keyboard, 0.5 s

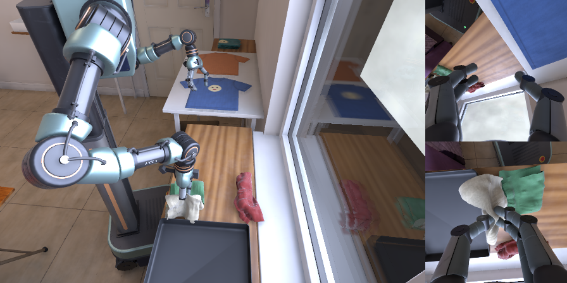R -91 703 519, -6 100 4, 10 -4 99, 0, tips 0 -9 145, 12 4 146, -12 4 147. L -59 604 1120, 22 92 -33, 72 7 69, 65, tips 0 42 145, 12 -40 146, -12 -40 146. Base. Camera 846, 1 66 75, 100 -1 0

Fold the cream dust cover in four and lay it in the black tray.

R> a5 f20 s44 i2 q1 j2 L> x1
